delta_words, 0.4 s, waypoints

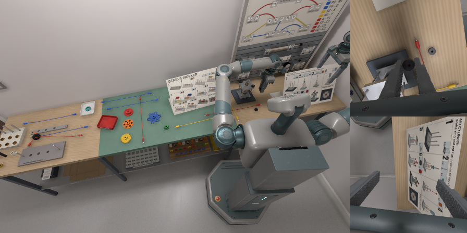R 900 845 879, 0 100 0, -2 0 100, 128. L 578 1034 945, 0 100 1, 0 1 -100, 26. Base. Camera 1192, -7 82 57, 100 8 0

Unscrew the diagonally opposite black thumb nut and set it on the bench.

R right 0 L right 35 down 100 near 68 cw 37 close 26 B500500500
